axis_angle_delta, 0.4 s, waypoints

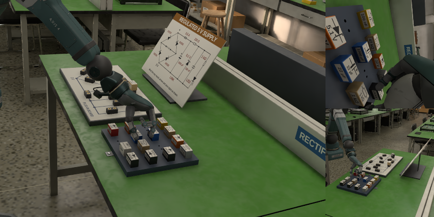R -68 -614 55, -51 -26 -82, 45 -89 0, 19, tips 15 23 125, 15 70 125, 7 43 74. Base. Camera -1127 -666 664, 90 0 -44, 5 -99 10

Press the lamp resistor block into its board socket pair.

position: 0.1 -0.1 -3.1; rotation: -0.38 -0.47 0.79 0.2; gripper: 1.0; thumb: 0.0 0.6 0.0; index: 0.0 -0.6 0.0; middle: 0.0 0.0 0.0
base: 0.0 0.0 0.0
